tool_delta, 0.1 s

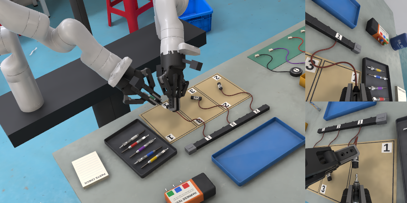R -97 713 862, 65 76 -4, -63 50 -59, 8. L -33 716 834, -7 66 -75, -56 -64 -52, 11. Camera 794, -9 64 76, 99 14 0

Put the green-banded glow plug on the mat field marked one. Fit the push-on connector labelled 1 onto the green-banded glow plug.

R500500500501501500492 L500500501499500500489
